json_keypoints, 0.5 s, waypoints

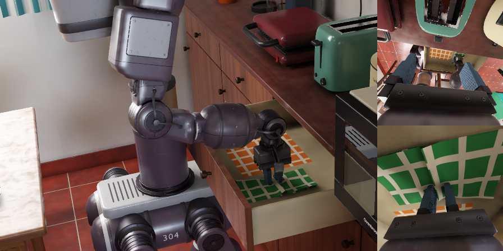R 295 -295 713, 0 0 -100, -100 1 0, 20. L 545 -76 1181, 0 0 -100, 0 -100 0, 94. Camera -241 -1704 1670, 19 87 -45, 96 -26 -10
{"right": {"points": [295.1, -294.7, 833.3, 315.7, -294.8, 713.3, 275.3, -294.4, 713.2]}, "left": {"points": [545.3, -76.2, 1300.9, 545.2, -133.1, 1180.9, 545.3, -19.1, 1181.0]}}

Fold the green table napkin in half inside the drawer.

{"right": {"points": [294.2, -298.7, 829.3, 308.3, -298.7, 709.4, 282.4, -298.5, 709.2]}, "left": {"points": [545.7, -76.7, 1300.8, 545.6, -133.6, 1180.8, 545.6, -19.6, 1180.9]}}
